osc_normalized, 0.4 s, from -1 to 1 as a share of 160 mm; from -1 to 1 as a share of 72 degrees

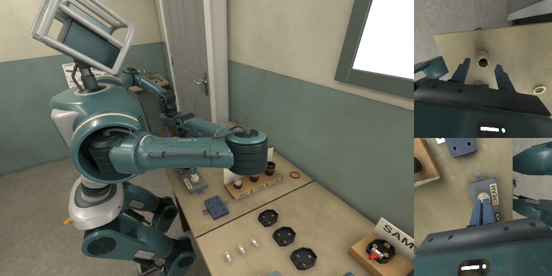R 277 -106 83, 0 0 -100, -100 0 0, 4. L 303 246 61, 0 0 -100, 95 -32 0, 56. Base. Camera 103 -684 598, 33 79 -53, 90 -43 -8

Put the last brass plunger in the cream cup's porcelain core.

[0.001, -0.006, -0.027, 0.000, 0.000, 0.000, 1.00, 0.000, 0.000, 0.000, 0.000, 0.000, 0.000, -0.02, 0.000, 0.000, 0.000]
